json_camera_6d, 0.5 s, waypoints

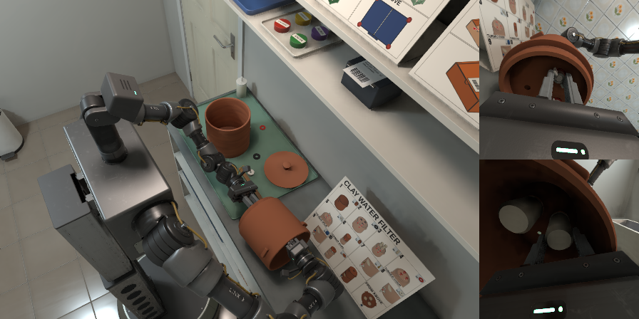R 139 260 1250, -58 -61 54, -19 -54 -82, 51. L 68 183 1315, 58 62 -53, -77 19 -61, 21. Base. Camera 1317, 1 -58 -81
{"right": {"position": [0.139, 0.260, 1.250], "rotation": [-0.788, 0.583, -0.196, -0.193, -0.537, -0.821], "gripper": 0.051}, "left": {"position": [0.068, 0.183, 1.315], "rotation": [0.274, -0.764, -0.584, -0.767, 0.193, -0.613], "gripper": 0.021}, "base": [0.000, 0.000, 0.000]}

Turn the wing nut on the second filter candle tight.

{"right": {"position": [0.139, 0.260, 1.250], "rotation": [-0.790, 0.580, -0.198, -0.188, -0.538, -0.822], "gripper": 0.041}, "left": {"position": [0.068, 0.183, 1.315], "rotation": [0.265, -0.759, -0.594, -0.770, 0.204, -0.604], "gripper": 0.047}, "base": [0.000, 0.000, 0.000]}
